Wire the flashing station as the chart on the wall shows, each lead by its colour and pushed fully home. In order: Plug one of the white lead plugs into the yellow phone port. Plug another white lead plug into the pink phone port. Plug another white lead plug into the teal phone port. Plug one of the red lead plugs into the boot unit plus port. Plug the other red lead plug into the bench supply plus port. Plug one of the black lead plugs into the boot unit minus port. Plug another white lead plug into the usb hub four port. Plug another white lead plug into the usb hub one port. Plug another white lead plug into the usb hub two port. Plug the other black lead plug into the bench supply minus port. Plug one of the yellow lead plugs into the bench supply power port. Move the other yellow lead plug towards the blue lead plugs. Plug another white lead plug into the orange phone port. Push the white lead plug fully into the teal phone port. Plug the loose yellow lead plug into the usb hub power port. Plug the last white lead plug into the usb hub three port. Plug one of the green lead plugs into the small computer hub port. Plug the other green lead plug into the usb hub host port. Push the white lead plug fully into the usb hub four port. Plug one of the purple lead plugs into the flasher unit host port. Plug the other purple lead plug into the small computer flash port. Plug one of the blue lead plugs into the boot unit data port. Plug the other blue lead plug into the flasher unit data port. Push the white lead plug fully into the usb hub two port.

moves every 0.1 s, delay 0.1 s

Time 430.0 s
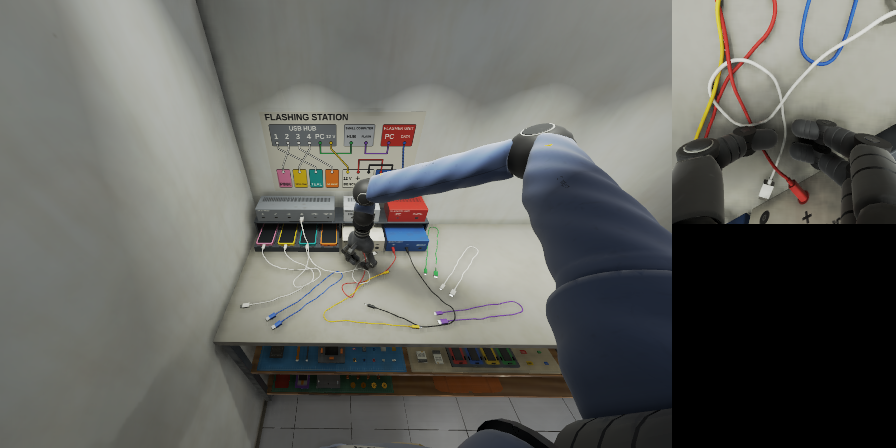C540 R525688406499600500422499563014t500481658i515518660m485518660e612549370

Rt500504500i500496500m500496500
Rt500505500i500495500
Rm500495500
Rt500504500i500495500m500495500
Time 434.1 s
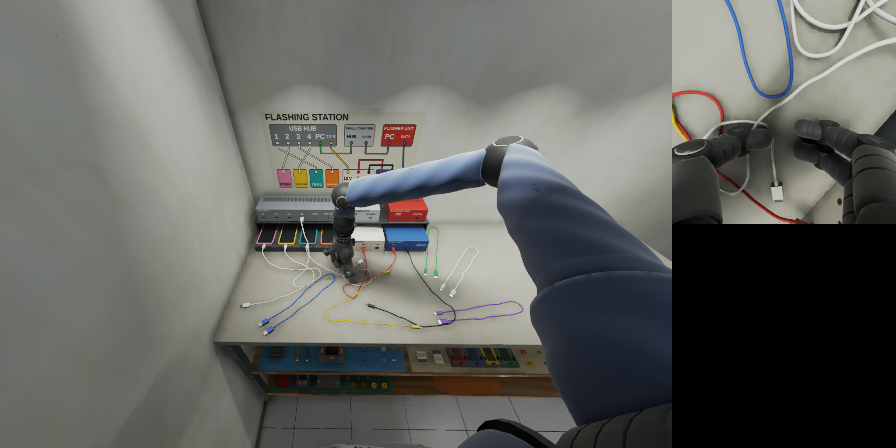C540 R508688399500600500455500589024t500474658i515521660m485522661e601557374

R514500503500503500500
R508500502t500499502
Rt500501501
Rt500502501
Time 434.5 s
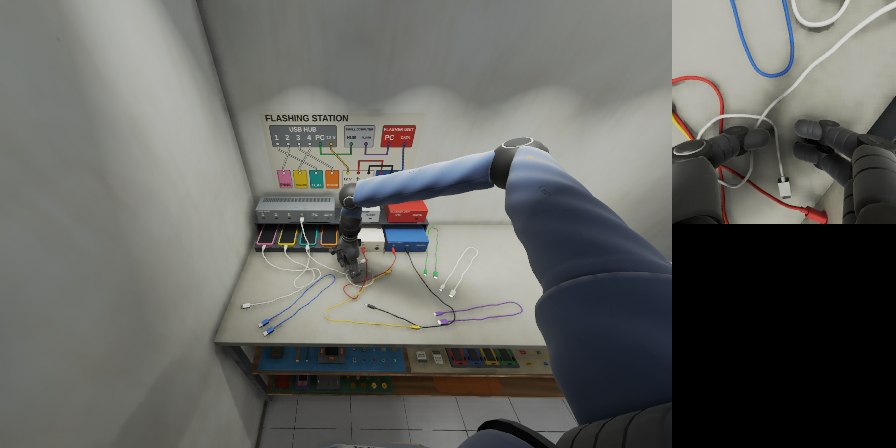C540 R513689401499600500459500591026t500473659i515521660m485522660e606557372

Rt500503500
R500498499
R500492499t500503500
R501487500500498500500t500502500
R505487502500493500500
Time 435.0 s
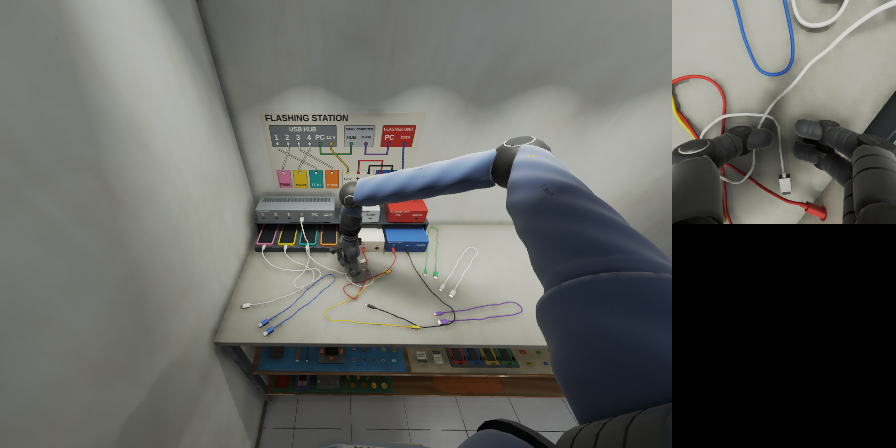C540 R514687401499600500459500591023t500476659i515521660m485522660e607556372

R510491504500489499500
R513495505501486499500
R513498506501485500500
R514499506500485500500
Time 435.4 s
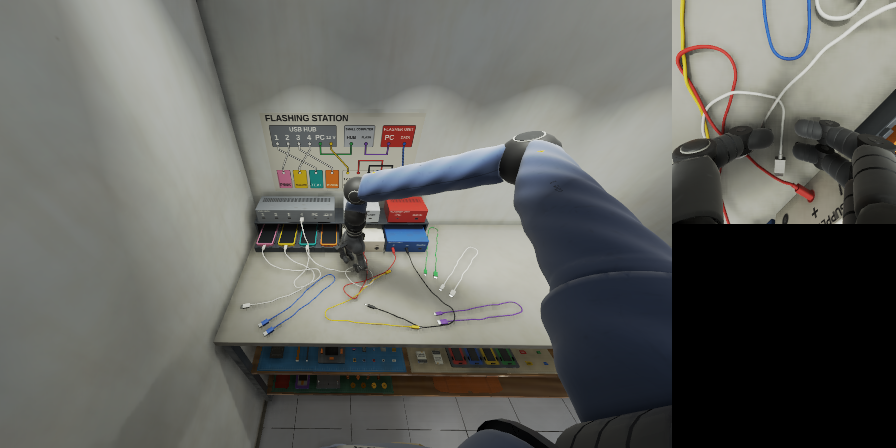C540 R518685403500600501443500582022t500477659i515521660m485522660e610553371

R514499506500485499500e506494497
R511498504500487499500e505495498
R508497502500491500500e503497498
R504497502500495500500e503498499
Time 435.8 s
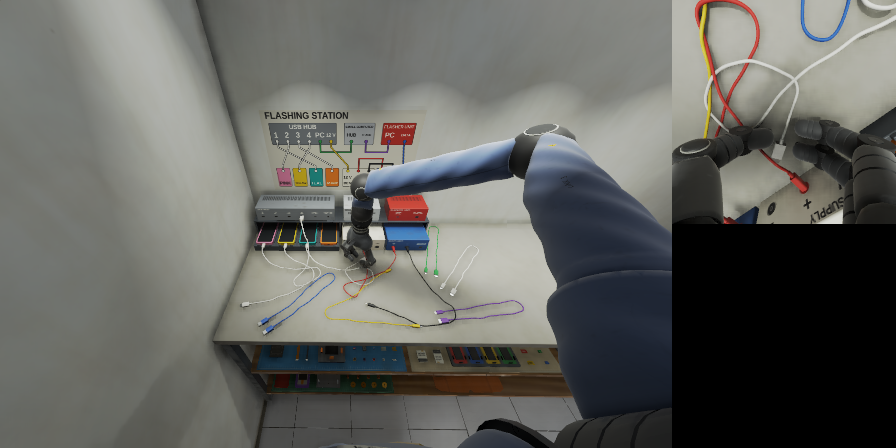C540 R524683406500600500427500569022t500477659i515521660m485522660e613550369

Re501503500
hold
hold
R505502502502495502500
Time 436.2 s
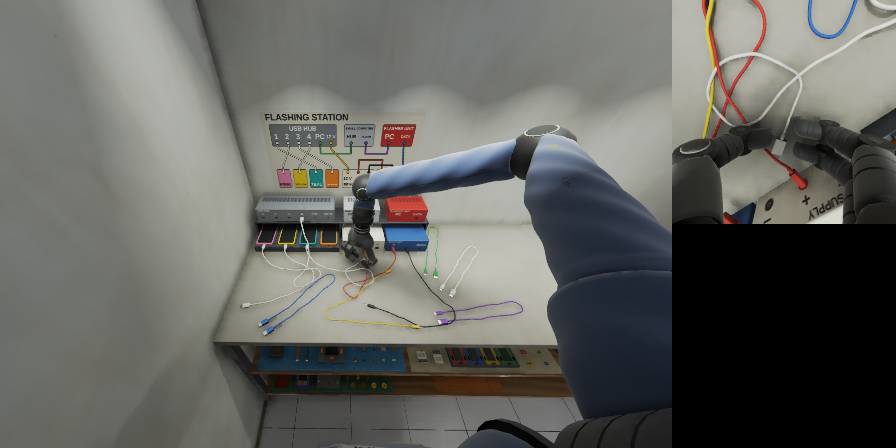C540 R525684406500600500425500567022t500477659i515521660m485522660e613549369

R509505505504490504500
R508508503503493503500
R503510501i500499500
R499507500498499498500t500502498i500498499m500498499
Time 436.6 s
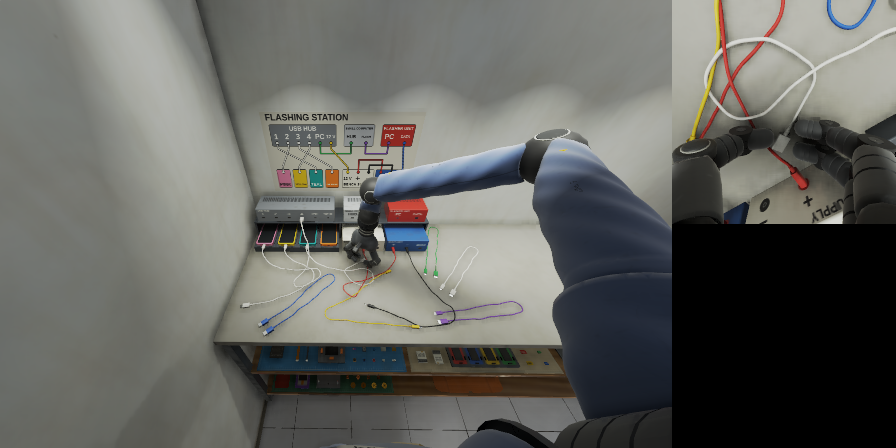C540 R527687408496600503419495559022t500477659i515521660m485522660e618551367

R498501499497500496500t500500499i500499500m500499500
R498499499498500497500t500502499i500498499m500497499
Rt500505498i500496498m500496498
Rt500507498i500495498m500495498
